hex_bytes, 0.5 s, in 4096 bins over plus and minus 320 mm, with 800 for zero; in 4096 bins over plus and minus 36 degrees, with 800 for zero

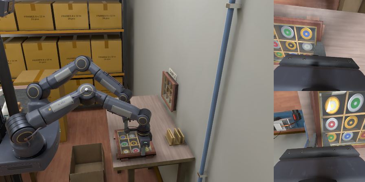R 42 834 984, -1 100 1, -18 -1 98, 19. L -59 827 1202, 0 100 0, -18 0 98, 0. Base. Camera 876, 1 43 90, 100 -1 0

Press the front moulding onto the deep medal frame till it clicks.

801801808800800800FED8027FF7E9800800800FFF800800800
